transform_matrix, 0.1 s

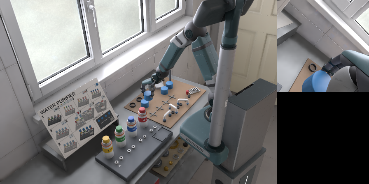R 542 62 197, 1 -1 -100, 99 11 1, 48, tips 15 15 124, 21 79 125, 3 78 125. Base. Camera -541 889 1166, 67 -47 -57, -61 -79 -6
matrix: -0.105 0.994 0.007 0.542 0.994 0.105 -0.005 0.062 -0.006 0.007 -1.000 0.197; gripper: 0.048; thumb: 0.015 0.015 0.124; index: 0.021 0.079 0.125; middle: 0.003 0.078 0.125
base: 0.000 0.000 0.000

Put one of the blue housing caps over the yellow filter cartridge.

matrix: -0.213 0.977 0.004 0.526 0.977 0.213 0.003 0.117 0.002 0.004 -1.000 0.208; gripper: 0.034; thumb: 0.016 0.035 0.120; index: 0.020 0.065 0.123; middle: 0.004 0.070 0.123
